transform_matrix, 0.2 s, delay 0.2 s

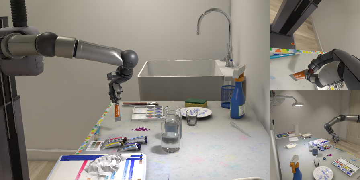R 512 -197 890, 1 0 -100, -63 78 -1, 9, tips 13 29 104, 20 50 105, 6 51 105, -8 35 48. Camera 780 -1536 1265, -14 96 -24, 99 13 -4
matrix: -0.775 -0.631 0.009 0.512 -0.631 0.776 -0.002 -0.197 -0.006 -0.007 -1.000 0.890; gripper: 0.009; thumb: 0.013 0.029 0.104; index: 0.020 0.050 0.105; middle: 0.006 0.051 0.105; ring: -0.008 0.035 0.048

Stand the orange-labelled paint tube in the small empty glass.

matrix: 0.053 -0.999 0.001 0.529 -0.999 -0.053 0.002 -0.191 -0.002 -0.002 -1.000 0.906; gripper: 0.000; thumb: 0.013 0.036 0.102; index: 0.020 0.048 0.105; middle: 0.005 0.047 0.104
